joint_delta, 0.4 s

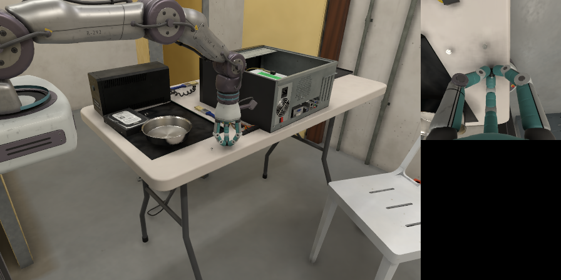R joints 2 82 48 49 126, 551 -18 19, 0 0 -100, -61 -79 0, 6, tips 0 -8 123, 9 5 123, -8 5 123. Torso joints 647. Camera 13 -615 466, 55 68 -48, 78 -62 0

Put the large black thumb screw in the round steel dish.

R497396667390503494t500506497i493495496m507495496
